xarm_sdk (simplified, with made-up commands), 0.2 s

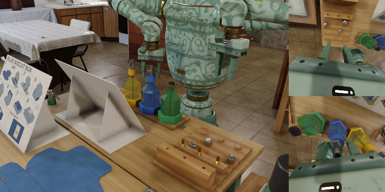R 384 33 194, 0 0 -100, 61 -79 0, 56. L 391 410 306, 1 -1 -100, 0 -100 1, 39. Base. Camera 1096 867 590, -57 -71 -42, -78 63 1
right.set_servo_cartesian([383.8, 32.5, 193.9, 179.8, 0.0, 37.5])
right.set_gripper_position(435)
left.set_servo_cartesian([390.8, 409.9, 306.4, 179.5, -0.7, -0.1])
left.set_gripper_position(300)
base.move(0.0, 0.0, 0.0)

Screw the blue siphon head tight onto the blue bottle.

right.set_servo_cartesian([384.3, 32.0, 193.9, 179.8, 0.0, 61.7])
left.set_servo_cartesian([390.9, 409.8, 306.4, 179.5, -0.7, -0.1])
base.move(0.1, 0.0, 0.0)
